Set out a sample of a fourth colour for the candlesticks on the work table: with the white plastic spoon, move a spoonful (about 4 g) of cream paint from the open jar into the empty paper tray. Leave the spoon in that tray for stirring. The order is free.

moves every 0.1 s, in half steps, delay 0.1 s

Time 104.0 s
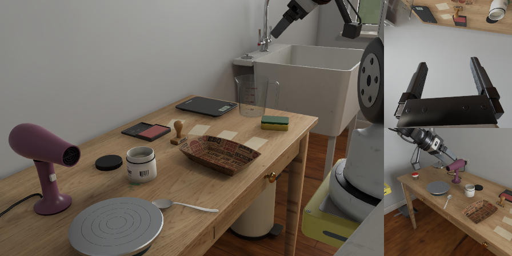C523 R544519437467566568433534434068

hold
R496508499499494492500
R492522497498488482500
R490534497498480471500
R488540496497474463500
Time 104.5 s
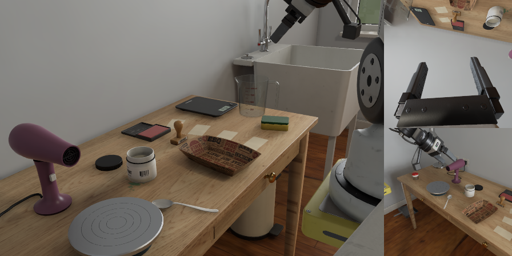C523 R543523436470570564444541428068

R484544498498468455500
R482550498498462451500
R480554497498458451500
R480556497500456452500
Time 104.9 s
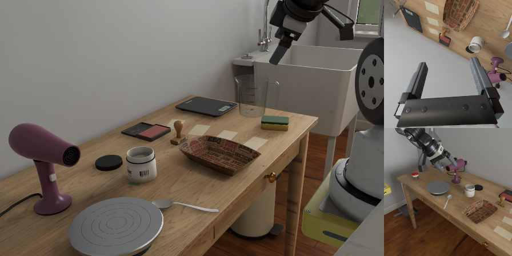C523 R539533436480580557481554418068

R480554495502454454500
R480554495504452454500
R480554497504450456500
R478552497503448460500
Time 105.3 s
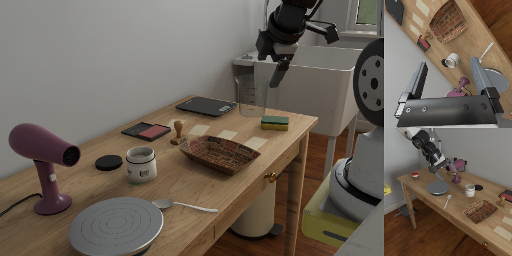C523 R535545435488584553529554421068

R478548497505448464500
R480546497504450468500
R480542497504454472500
R482538496503458478500
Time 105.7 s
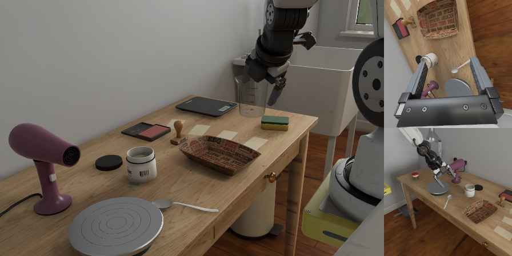C523 R531556434489585552570544444068

R482534496502460482500
R482534496502460482500
R479540493502452482500
R475548491503442480500
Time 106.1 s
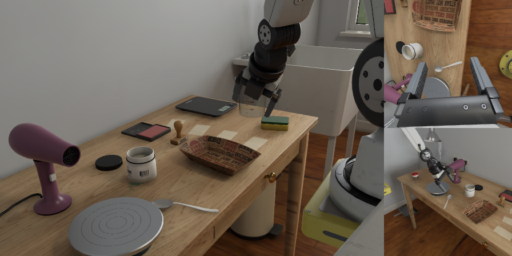C523 R526564433484586549590533471068

R473550490503436480500
R473550490503436480500
R473550488502436482500
R474550486502436484500
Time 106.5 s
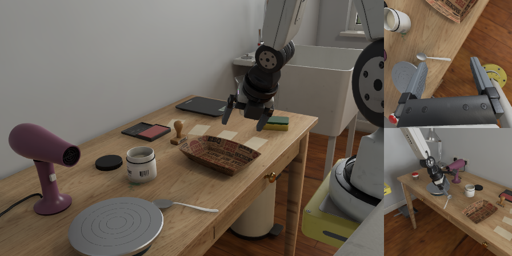C523 R521574431476587542597521512068

R474548484502436486500
R476546485502434488500
R476546485502434488500
R478546485504434488486
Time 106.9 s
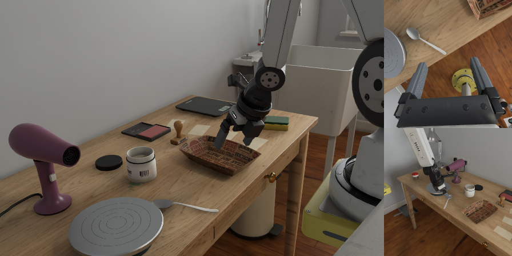C523 R516584428467590529582512556068

R478546485503434490500
R478546487505436491481
R478546487505438493500
R480546487505440493487
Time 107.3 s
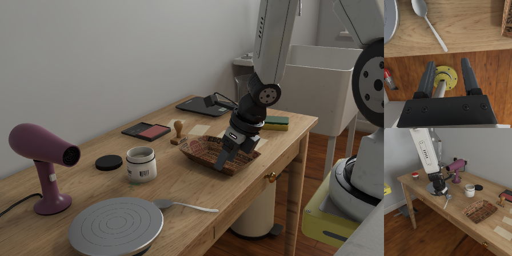C523 R511594425462591515547505588040

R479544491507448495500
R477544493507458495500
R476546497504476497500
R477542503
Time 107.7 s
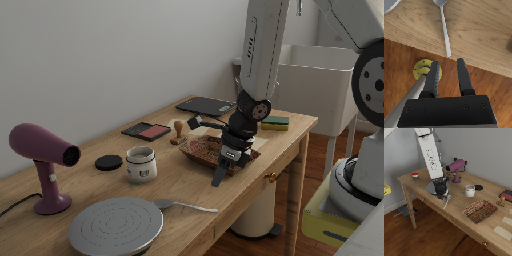C523 R506603423462592507518500598027

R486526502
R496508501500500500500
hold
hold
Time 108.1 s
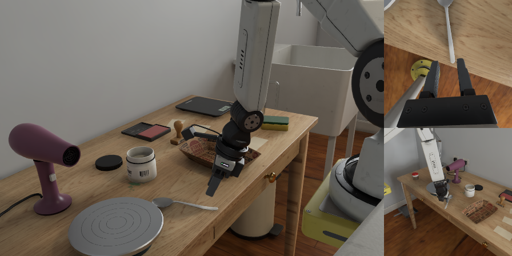C523 R505607424462592507518500598027

hold
hold
R491502519500508502500
R481506540499514504500
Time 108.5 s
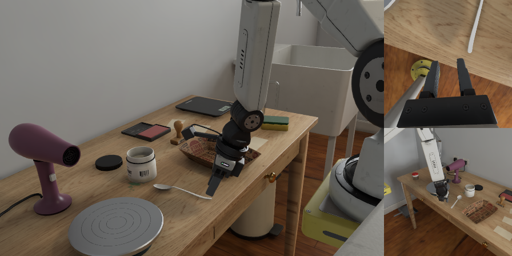C523 R504607425462592508520500598027

R473512551501520506500
R471518555503522506500
R469526550501520506500
R470532542501516504500
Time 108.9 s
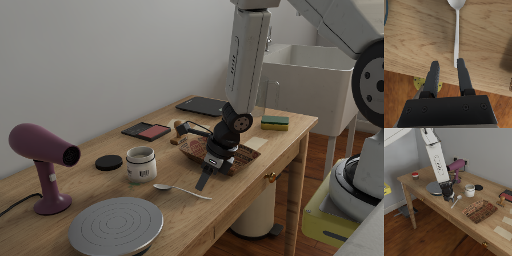C523 R498611436459590514534500594027

R474536529503510504500
R478536515503504506500
R483530506
R492520503
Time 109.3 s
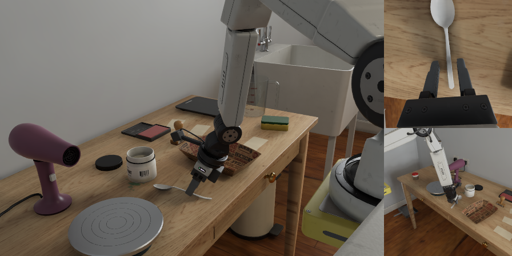C523 R493618440457588518538500592027

R496512501
hold
R500502500
hold
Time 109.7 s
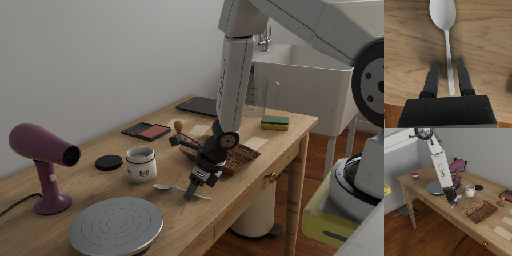C523 R492620440457588518538500592027

R500500500500500500494
R500500500
hold
R500500500500500500494
hold
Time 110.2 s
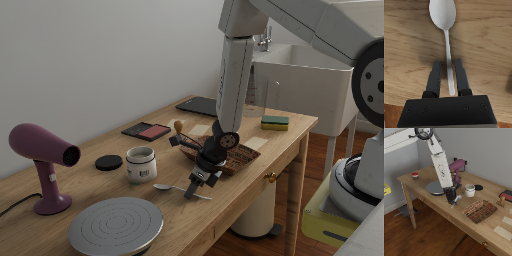C523 R492620440457588518538500592016

R500500500500500500494
hold
R500500500500500500497
hold
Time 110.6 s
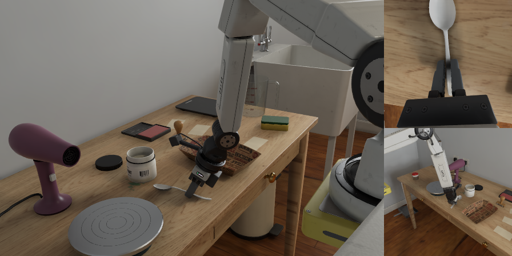C523 R492620440457588518538500592007

hold
hold
R500500500500500500497
hold
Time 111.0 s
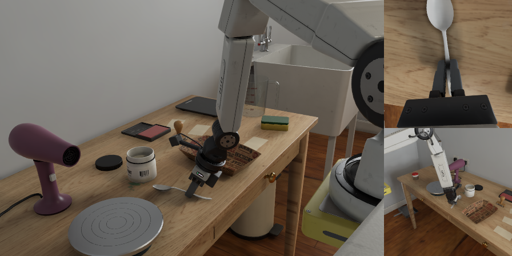C523 R492620440457588518538500592007

hold
R501476504502504498500
R503452508503510494500
R504444519506520487500
R505454525509528481500
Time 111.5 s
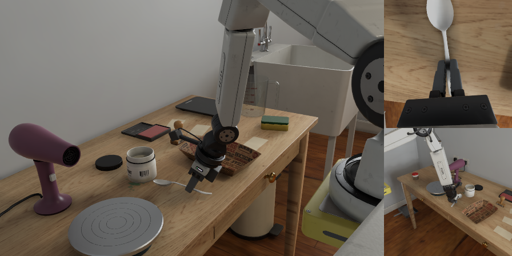C523 R493612443463590523545496589007

R504468519506524483500
R503482510502516488500
R501488508501510494500
R501488508501508494500
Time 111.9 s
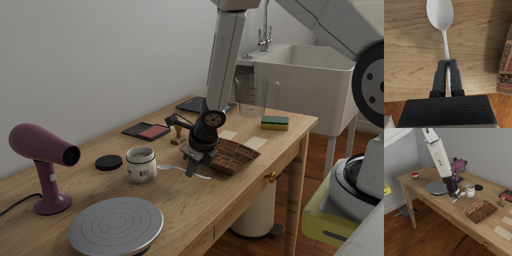C523 R494607446475592530556489582007

R501488506501508494500
R501488508503508494500
R501488510503508494500
R501490508503508494500
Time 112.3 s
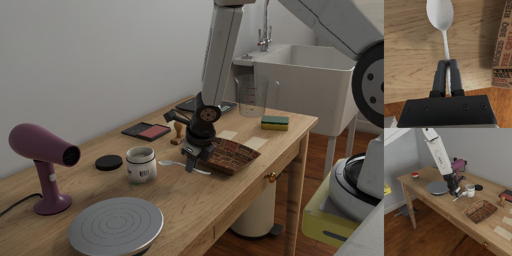C523 R494604447481593533560485578007

R499490504501508494500
R499490504499508494500
R499488506499508494500
R501482510499510492500
